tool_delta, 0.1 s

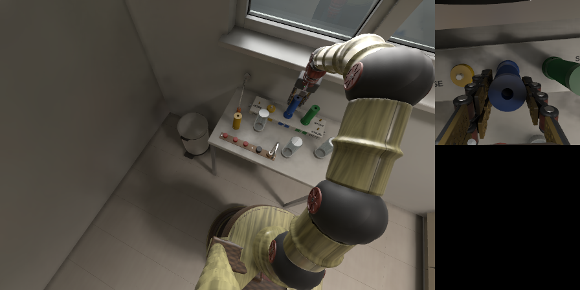R 398 733 592, 7 99 12, 89 -1 -46, 40. Base. Camera 1612, 0 90 43, 100 0 0

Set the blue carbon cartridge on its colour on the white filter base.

R499500515500500500494 B500500500
